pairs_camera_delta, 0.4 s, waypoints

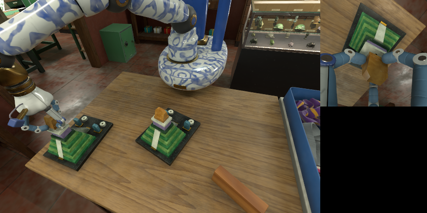R -355 63 514, 9 72 69, -93 -19 32, 34, tips 0 -23 131, 22 12 132, -23 13 133. Base. Camera 1318, -7 -72 -69

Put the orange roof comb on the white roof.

position x=+2 y=-1 z=-2 rotation rx=-0.2 ry=-0.2 rz=+0.2 grip=-14 thumb thumb_x=+0 thumb_y=+2 thumb_z=+0 index index_x=-14 index_y=-2 index_z=-8 middle middle_x=+14 middle_y=-3 middle_z=-8 | base forward=+0 left=+0 turn_left=+0.0
